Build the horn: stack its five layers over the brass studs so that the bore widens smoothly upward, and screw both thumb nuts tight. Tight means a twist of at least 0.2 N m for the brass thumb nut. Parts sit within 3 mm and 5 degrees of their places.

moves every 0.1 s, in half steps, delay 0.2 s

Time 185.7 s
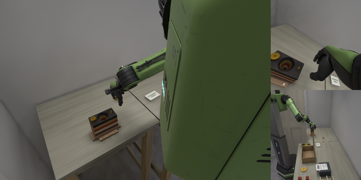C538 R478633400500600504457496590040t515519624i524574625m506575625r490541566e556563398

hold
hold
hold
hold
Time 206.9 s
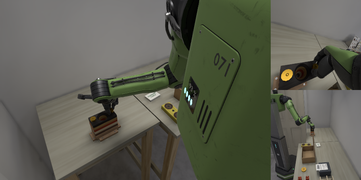C538 R467641390499600499523501597017t516532624i523563625m506565625r490543556e533587378

R502502501501504498500t500499500i500501500m500501500
R502500501500504500500t500498500i500503500m500503500
R502500501500492500500t500497500i500504500m500504500
R500500500497470501500t500494500i500506500m500505500r500499502
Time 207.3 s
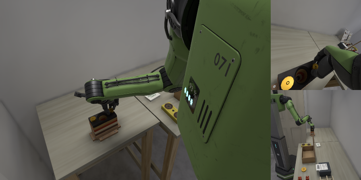C538 R467641390500600500534500594020t516529624i524564625m506566625r490543556e531588377

R500498500497444501500t499493500r500499505
R501498498499422502500i500504500r500498506
R502500497501410503500r500498506
R502500494503404502500m500501500r500499505
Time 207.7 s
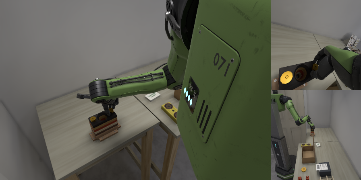C538 R467641390500600498505502600032t515523624i524570625m507571624r490541559e540583383

R500500493503404502500m500501501
R501502496502404504500r500500502
R501502498501404503500t500503500r500500501
R502500501500404500500t501509499i500497500m500497499r500500499
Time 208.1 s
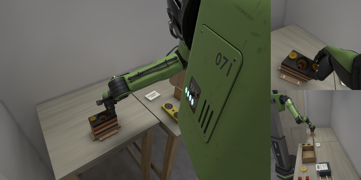C538 R467641390499600501438499578035t515521624i524572625m507572625r490540565e550565397

R500500500498404499500t500502500i500500501m500498500r500500501
R497498501499404497500t500507499i500496500m500495499r500501499
R499498502500414500500t500499500i500499500m499500500r500500501
R499498502499436504500t500505499i500497499m500498499r500500499
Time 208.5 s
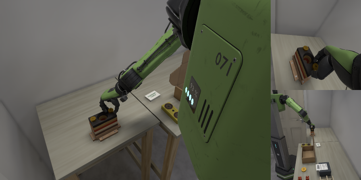C538 R468641390499600501401499517029t515526624i524571626m507570625r490540566e541543410

R501498503501460506500t500501501i500496500m500496501r500500501
R502498501502482504500t500499501m500496501
Rt499496501i500497501m500496501
Rt500503499i500499500m500499499
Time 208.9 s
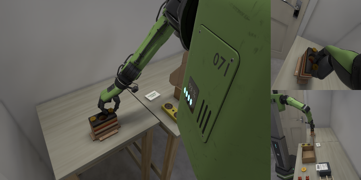C538 R467641390497600501403497474023t516528624i524566625m506566625r490540566e537538412

Rt501511498i499497499m500496498r500500498
R500500500t501518495i499494498m500493497r500500497
Rt501518495i499494498m500492497r500500497
R498500499498508499500i499493498m499491497r500500497
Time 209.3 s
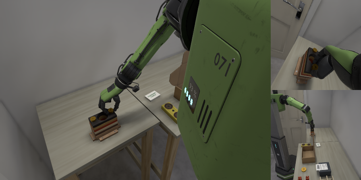C538 R467641390496600501404497474019t516530624i523563625m506565625r490540565e537538412

R498500499498520496500m499490497r500500497
R498500499499538494500t500511497i500496499m500493498r500500497
R498500499499558494500t501510497i500497499r500500497
R500500500498570499500m500494498r500501497
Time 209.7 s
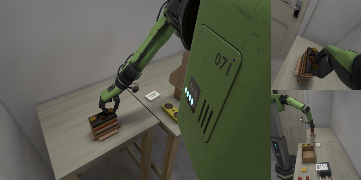C538 R467641390498600500401498484017t515531624i523562625m506564625r490541561e538539411

R501500498499572502500t501511497r500501497
R501500498501570503500t501512496
R501502498502570501500t501513496i499496499m500493497r500501498
R499502497500570500500
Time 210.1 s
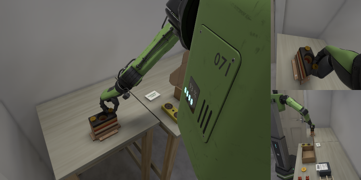C538 R467641390499600500407499536018t515531624i524563625m506564625r490541557e546551406

R499500497498572499500i499495499m499492497r500501499
R498500499498572496500t501514496i499494498m499490497
R499500502498570496500t501515496
R499500502497570498500
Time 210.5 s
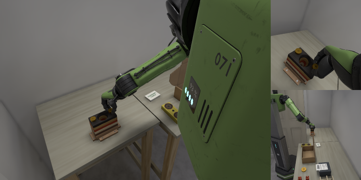C538 R467641390499600500439499579017t515531624i523563625m506565625r490543556e549570393

R499500502497570498500t501514496
R501500503498570499500t501513496m500492497
R501500503501572498500t501512496i500495499m500493497
R501500503502564497500t500506499i500498500m500496499
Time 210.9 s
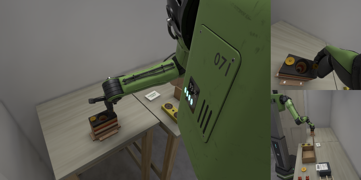C538 R467641390499600498488502599017t515532624i523563625m506565625r490543555e541583383

R501500503504548498500t500501500i499500500m500500501
R501500503503530499500t500499500i499502500m500502500
R502502501500514500500t500498500i500503500m500503500
R502502501500506500500t500497500i500504500m500504500
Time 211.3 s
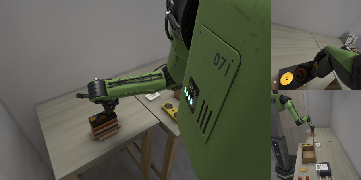C538 R467641390500600500530501595019t515530625i523563625m506565626r490543555e532588377

R501500503500504500500t500492500i500508500m500506500r500499503
R499498502500492500500i500506501m500504500r500498506
R500498500497470501500r500497506
R501498498497446501500i501501500r500499506
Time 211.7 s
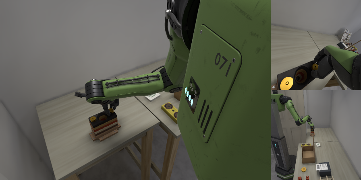C538 R467641390500600500534500594031t515524625i523570625m506571626r490542557e532588377

R501500498497422501500r500500505
R502500497501408503500
R502500494503404502500
R500502493503404502500
